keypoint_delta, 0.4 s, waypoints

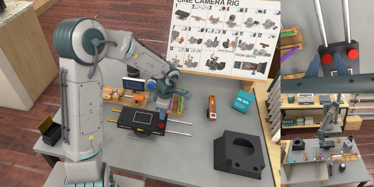R 85 682 558, 0 100 0, -32 0 -95, 34. Base. Camera 795, -2 71 71, 100 2 0

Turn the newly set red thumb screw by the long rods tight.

R500500499451501493550501510 B500500500
